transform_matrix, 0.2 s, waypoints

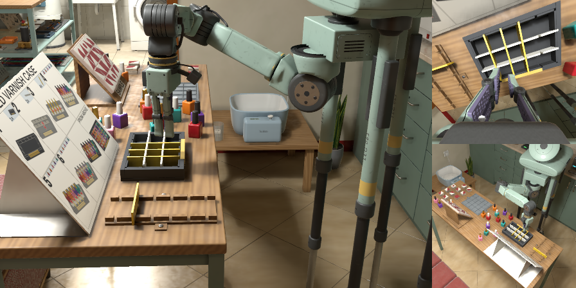R 646 142 107, -1 -1 -100, -47 -88 1, 16. Base. Camera 790 1277 562, -21 -89 -40, -97 22 1
matrix: 0.881 -0.473 -0.011 0.646 -0.473 -0.881 -0.006 0.142 -0.007 0.010 -1.000 0.107; gripper: 0.016
base: 0.000 0.000 0.000

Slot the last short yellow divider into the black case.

matrix: 0.791 -0.612 -0.004 0.659 -0.612 -0.791 -0.007 0.172 0.001 0.008 -1.000 0.107
